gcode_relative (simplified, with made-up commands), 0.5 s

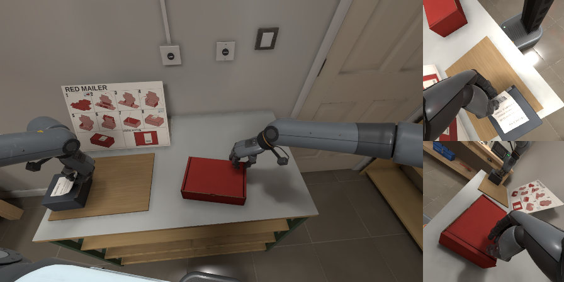R 521 -44 919, -1 0 -100, 0 100 0, 10, tips 17 33 124, 25 60 125, 6 61 124, -14 60 121. L 372 535 928, -18 61 -77, -21 74 64, 0, tips 18 -42 121, 24 -55 123, 6 -57 123, -13 -54 121. Base. Head 9 50. Camera 127 11 1515, 64 10 -76, 15 -99 0

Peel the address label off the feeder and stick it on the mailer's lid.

T1 G91 G1 X0.0 Y0.0 Z0.0 A0.0 B0.0 C0.0 S10.8
T2 G91 G1 X2.3 Y-8.3 Z49.5 A0.0 B0.0 C0.0 S0.2
T2 M100 (thumb) 0.1 -5.2 -2.2
T2 M100 (index) -1.1 5.0 -1.7
T2 M100 (middle) 0.0 3.0 -0.4
T2 M100 (ring) 0.1 1.1 0.0
